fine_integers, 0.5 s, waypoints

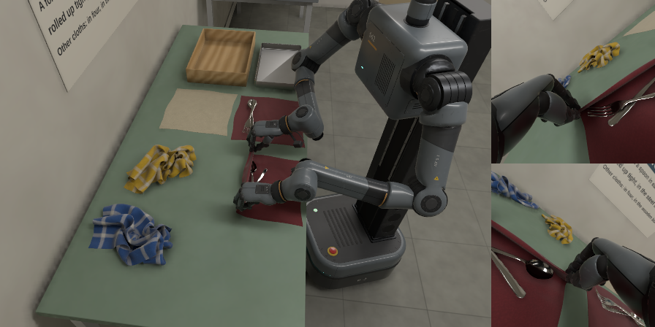R 501 -34 49, 35 -12 -93, 87 -32 37, 0, tips 17 38 124, 24 50 125, 6 46 124, -14 43 56. L 589 206 52, 35 -12 -93, -87 32 -37, 0, tips 16 -39 124, 24 -51 125, 6 -47 124, -14 -42 57. Base. Camera 729 864 963, -15 -66 -73, -98 21 1
50096,-3414,4942,23090,16139,3209,0,1717,3822,12388,2374,5025,12488,560,4587,12412,-1355,4269,5619,58924,20610,5178,-16583,23608,-4541,0,1641,-3947,12392,2385,-5147,12523,560,-4691,12357,-1352,-4241,5660,0,0,0

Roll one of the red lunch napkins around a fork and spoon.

48284,-2882,4469,22562,15750,3765,0,2104,6804,10990,2284,3435,11816,560,3459,11701,-1336,4200,5677,57189,21286,4639,-16231,23121,-5289,0,2036,-6954,11004,2287,-3373,11733,560,-3528,11648,-1328,-4161,5706,0,0,3
